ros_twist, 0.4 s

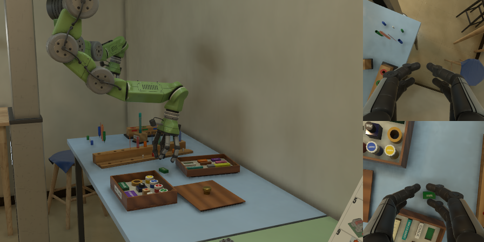R 374 -220 76, -26 -5 -97, -22 98 0, 10, tips 18 -13 146, 18 13 147, -18 15 147, -18 -46 147. L 344 562 239, -31 -4 -95, -32 95 6, 11, tips 18 13 147, 18 -14 147, -18 -26 147, -18 28 147. Base. Camera -189 -1735 572, 38 90 -21, 92 -39 1

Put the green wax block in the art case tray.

right_twist: {linear: {x: -0.001, y: 0.000, z: -0.012}, angular: {x: 0.00, y: 0.00, z: 0.00}}
right_gripper: {position: 0.010}
right_thumb: {thumb_x: 0.000, thumb_y: 0.000, thumb_z: 0.000}
right_index: {index_x: 0.000, index_y: 0.000, index_z: 0.000}
right_middle: {middle_x: 0.000, middle_y: 0.000, middle_z: 0.000}
right_ring: {ring_x: 0.000, ring_y: 0.000, ring_z: 0.000}
left_twist: {linear: {x: 0.000, y: 0.000, z: 0.000}, angular: {x: 0.00, y: 0.00, z: 0.00}}
left_gripper: {position: 0.011}
left_thumb: {thumb_x: 0.000, thumb_y: 0.000, thumb_z: 0.000}
left_index: {index_x: 0.000, index_y: 0.000, index_z: 0.000}
left_middle: {middle_x: 0.000, middle_y: 0.000, middle_z: 0.000}
left_ring: {ring_x: 0.000, ring_y: 0.000, ring_z: 0.000}
cmd_vel: {linear: {x: 0.000, y: 0.000}, angular: {z: 0.000}}
